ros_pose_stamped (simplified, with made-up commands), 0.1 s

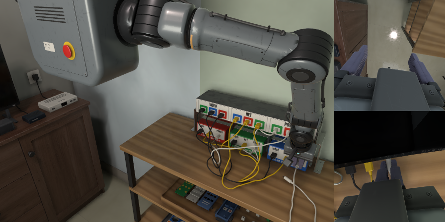R 436 -562 50, 41 0 -91, 0 -100 0, 11. L 358 370 359, 0 0 -100, 0 -100 0, 94. Base. Camera -470 -668 704, 69 55 -46, 60 -80 -5
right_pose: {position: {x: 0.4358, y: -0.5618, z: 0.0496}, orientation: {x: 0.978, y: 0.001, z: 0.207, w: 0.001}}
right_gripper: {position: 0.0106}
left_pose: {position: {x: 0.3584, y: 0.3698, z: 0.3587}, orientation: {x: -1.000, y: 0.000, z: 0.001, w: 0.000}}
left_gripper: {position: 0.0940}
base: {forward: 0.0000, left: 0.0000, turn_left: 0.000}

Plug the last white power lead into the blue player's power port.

right_pose: {position: {x: 0.4507, y: -0.5610, z: 0.0535}, orientation: {x: 0.975, y: -0.003, z: 0.223, w: 0.000}}
right_gripper: {position: 0.0000}
left_pose: {position: {x: 0.3599, y: 0.3697, z: 0.3591}, orientation: {x: -1.000, y: 0.000, z: 0.000, w: 0.000}}
base: {forward: -0.0001, left: 0.0000, turn_left: 0.000}
